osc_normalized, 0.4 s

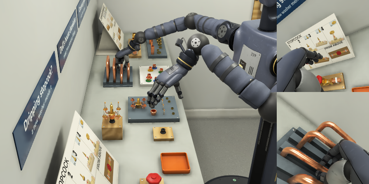R 489 -680 63, 6 -3 -100, 94 -32 6, 2, tips 15 35 124, 16 59 125, 6 44 68, -9 40 60, -21 39 54. L 588 165 329, 0 0 -100, -100 0 0, 96, tips 15 12 123, 21 -106 124, 4 -106 125, -13 -107 122, -28 -104 102. Camera 1033 1106 933, -30 -82 -49, -94 35 -1

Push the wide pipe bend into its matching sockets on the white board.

[-0.038, 0.013, 0.289, 0.000, 0.000, 0.000, 1.00, 0.007, -0.003, 0.004, 0.000, 0.000, 0.000, 0.000, 0.001, -0.014, -0.006, 0.005, -0.013, -0.001, 0.004, -0.007, 0.000, 0.000, 0.000, 0.000, 0.000, 0.000, -1.00, 0.000, 0.000, 0.000, 0.000, 0.000, 0.000, 0.000, 0.000, 0.000, 0.000, 0.000, 0.000, 0.000, 0.000, 0.000]
